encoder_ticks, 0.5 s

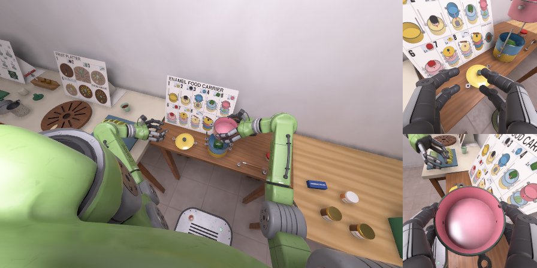R joints -7 -17 71 57 82 -109 61, 521 41 210, 15 75 -64, 98 -18 1, 107, tips 19 -63 147, 18 61 147, -18 61 147, -18 -62 147. L joints 54 -21 51 75 102 -127 55, 449 360 149, 63 -53 -57, -64 -77 0, 39, tips 19 27 147, 18 -27 147, -18 -27 147, -18 27 147. Torso joints 807. Base. Camera 99 24 781, 52 17 -84, 32 -95 0
1970,1850,2853,2693,2979,808,2739,107,19,-63,147,18,61,147,-18,61,147,-18,-62,147,2668,1812,2627,2898,3212,599,2677,39,19,27,147,18,-27,147,-18,-27,147,-18,27,147,807,0,0,2048

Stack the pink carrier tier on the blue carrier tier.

1940,1825,2806,2711,2936,886,2682,92,19,-45,149,18,31,148,-18,31,148,-18,-31,148,2668,1812,2627,2898,3212,600,2676,39,19,27,147,18,-27,147,-18,-27,147,-18,27,147,807,0,0,2048
